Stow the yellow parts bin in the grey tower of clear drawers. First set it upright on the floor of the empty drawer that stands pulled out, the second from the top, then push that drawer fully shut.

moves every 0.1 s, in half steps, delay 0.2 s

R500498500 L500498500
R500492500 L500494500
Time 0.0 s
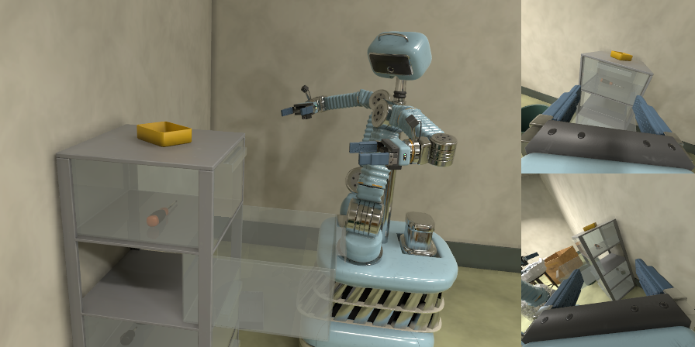C517 R538579744438507422424519562094e634564737 L568572545400507494494496600094e612559626

R500480500e500482500 L501482499e500482500
R501464499e500464500 L501464499e500464500
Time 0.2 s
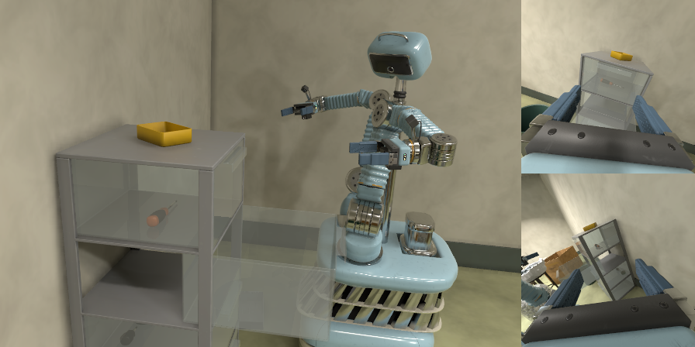C517 R538579744438507422424519562094e634564737 L568572545400507494494496600094e612559626

R501450499e500454500 L500450497e500454500
R501442499e501456499 L499444499e500456500
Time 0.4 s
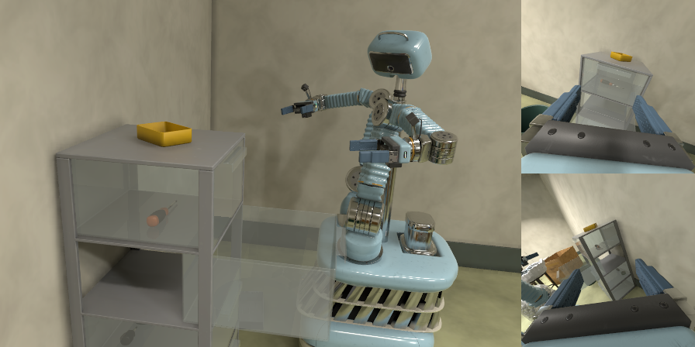C517 R538576744438507422424519562094e634563737 L568569545400507494494496600094e612558626

R499448499e500458500 L500448500e500458500
R499454499e500458500 L500454500e501458501
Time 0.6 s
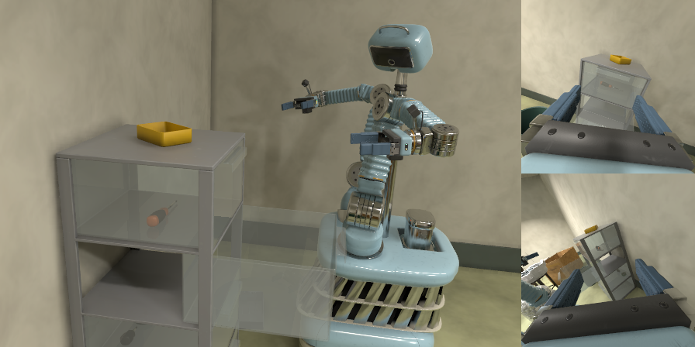C517 R538571744438507422424519562094e634558737 L568564545400507494494496600094e612553626

R500458500e500458500 L501458499e500458500
R501454499e500458500 L501456499e500458500
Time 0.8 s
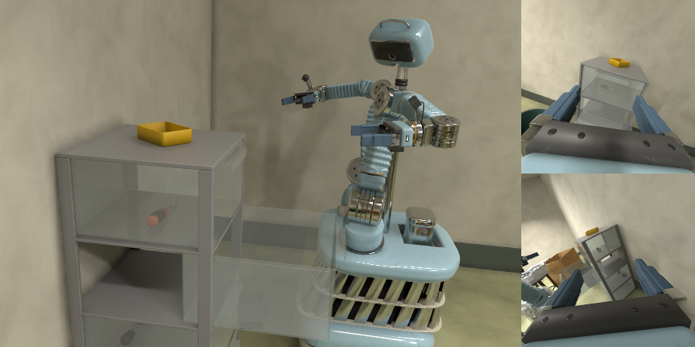C517 R538566744438507422424519562094e634553737 L568559545400507494494496600094e612549626

R501458499e500458500 L501460499e500458500
R501468499e499458501 L500470500e500458500
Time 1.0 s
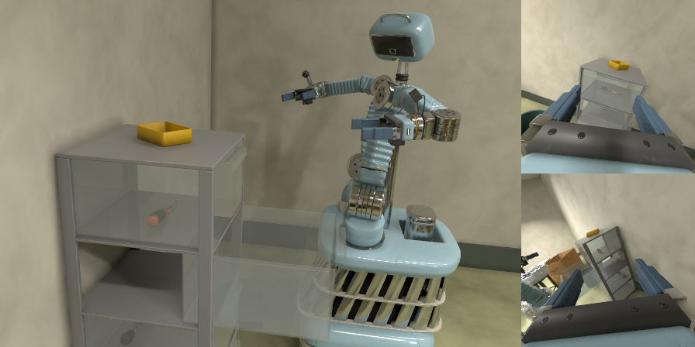C517 R538561744438507422424519562094e634549737 L568554545400507494494496600094e612544626

R500484500e499474501 Le499472499
hold
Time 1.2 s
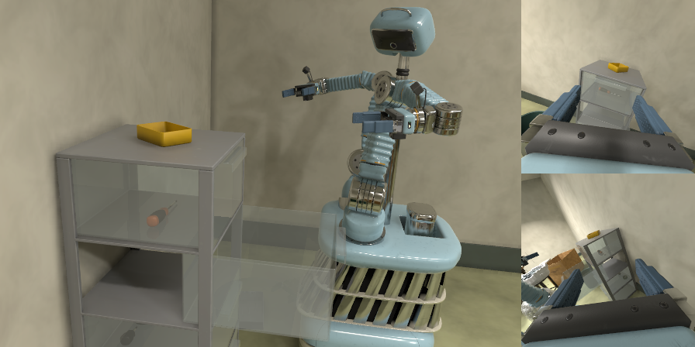C517 R538557744438507422424519562094e634545737 L568550545400507494494496600094e612540626

hold
hold
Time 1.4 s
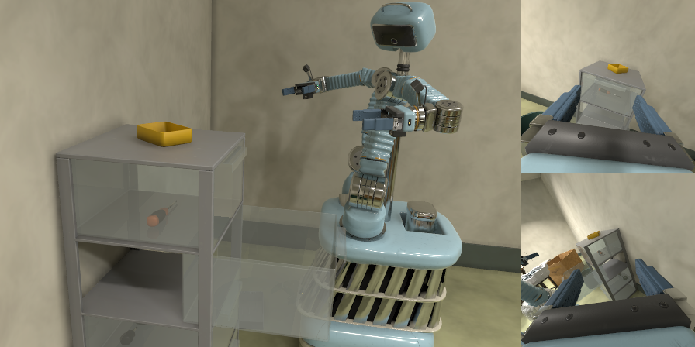C517 R538557744438507422424519562094e634541737 L568550545400507494494496600094e612536626

hold
hold
L500496497
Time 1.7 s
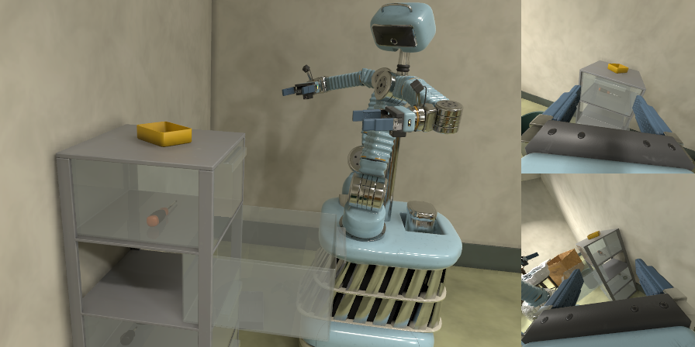C517 R538557744438507422424519562094e634541737 L568550545400507494494496600094e612537626

L494496491499500499500
L485498481497498497500
L474500470496496496500e499498487
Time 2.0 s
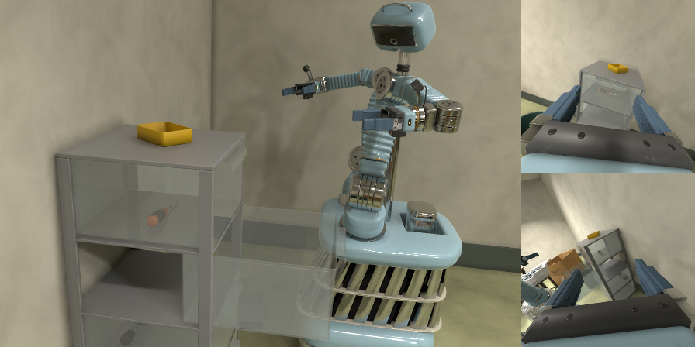C517 R538557744438507422424519562094e634541737 L568549545400507494494496600094e612537626

L462502461494494491500e499496482
L450502451490492490500e498494475
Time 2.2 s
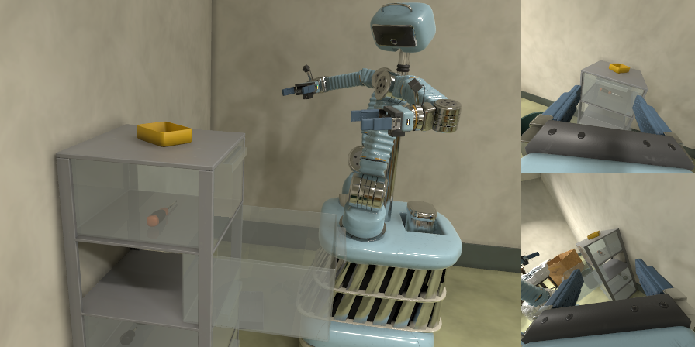C517 R538557744438507422424519562094e634541737 L566549543401508493493498600094e611536625

L437500441487492490500e495494469
L423498435486490489500e492494463
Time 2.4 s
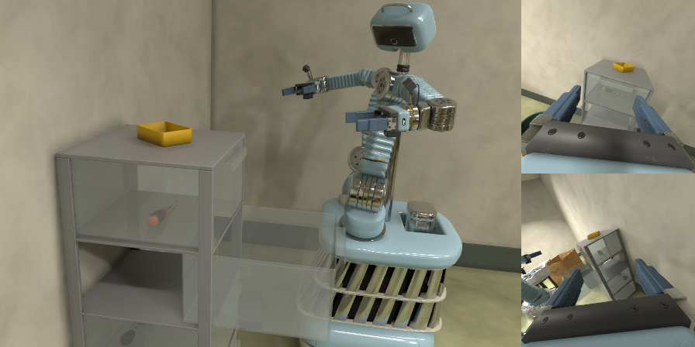C517 R538556744438507422424519562094e634541737 L562550538401512491491500600094e611536623

L410494431483490488500e489494460
L396490431480488491500e486494455
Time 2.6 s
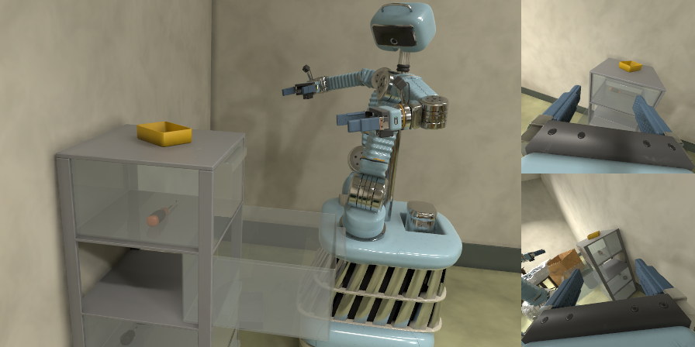C517 R538557744438507422424519562094e634541737 L555550532402515488489505599094e611535619

L383486435479488493500e484496452
L369480443477486494500e481496452
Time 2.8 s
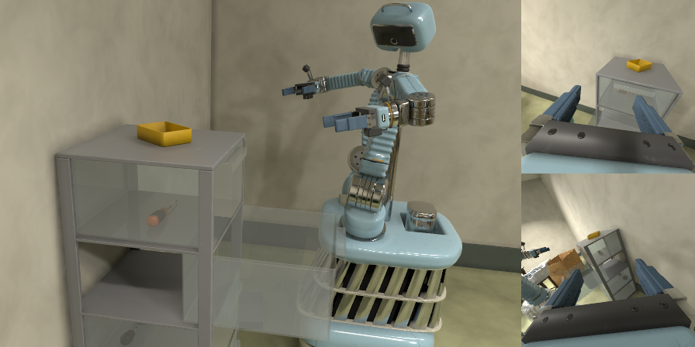C517 R538556744438507422424519562094e634541737 L545550525403518484486512598094e610535615

L359472453476486498500e478498449
L351464464475486502500e474500447
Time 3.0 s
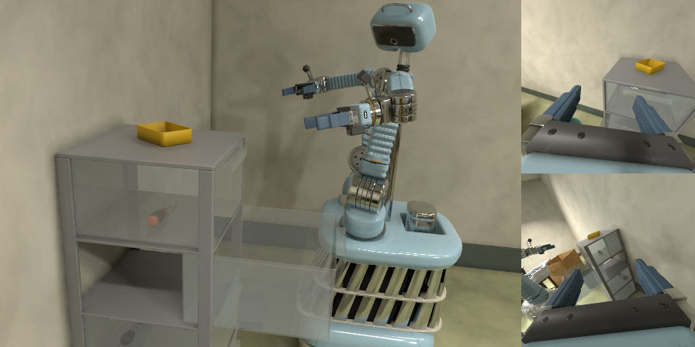C517 R538556744438507422424519562094e634541737 L532548519404520479483520596094e608534610

L347456481477486505500e470502446
L344448498479486510500
